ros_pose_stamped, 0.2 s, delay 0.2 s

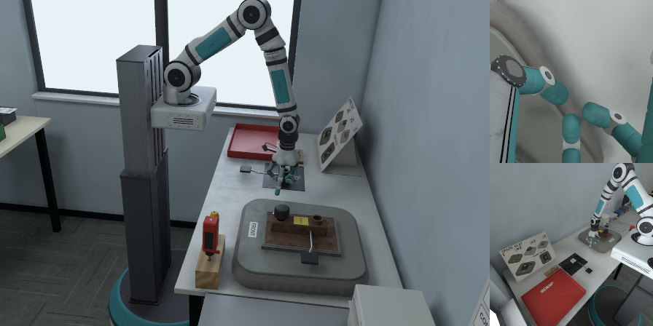R 476 -66 126, 0 1 -100, 100 10 0, 20, tips 0 -18 132, 109 -35 133, 11 14 132, -10 15 132, -109 -35 132. Base. Camera 393 -1548 948, -4 89 -45, 100 8 5
pose: {position: {x: 0.4758, y: -0.0662, z: 0.1264}, orientation: {x: -0.672, y: -0.740, z: -0.002, w: 0.002}}
gripper: {position: 0.0199}
thumb: {thumb_x: 0.0000, thumb_y: -0.0179, thumb_z: 0.1320}
index: {index_x: 0.1093, index_y: -0.0350, index_z: 0.1325}
middle: {middle_x: 0.0109, middle_y: 0.0143, middle_z: 0.1323}
ring: {ring_x: -0.0105, ring_y: 0.0146, ring_z: 0.1324}
little: {little_x: -0.1095, little_y: -0.0352, little_z: 0.1323}
base: {forward: 0.0000, left: 0.0000, turn_left: 0.000}

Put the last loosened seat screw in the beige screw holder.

pose: {position: {x: 0.4570, y: -0.1681, z: 0.1282}, orientation: {x: -0.674, y: -0.739, z: 0.001, w: 0.001}}
gripper: {position: 0.0193}
thumb: {thumb_x: 0.0000, thumb_y: -0.0179, thumb_z: 0.1319}
index: {index_x: 0.1135, index_y: -0.0366, index_z: 0.1282}
middle: {middle_x: 0.0109, middle_y: 0.0142, middle_z: 0.1318}
ring: {ring_x: -0.0100, ring_y: 0.0147, ring_z: 0.1324}
little: {little_x: -0.1137, little_y: -0.0366, little_z: 0.1281}
base: {forward: -0.0001, left: -0.0002, turn_left: 0.000}
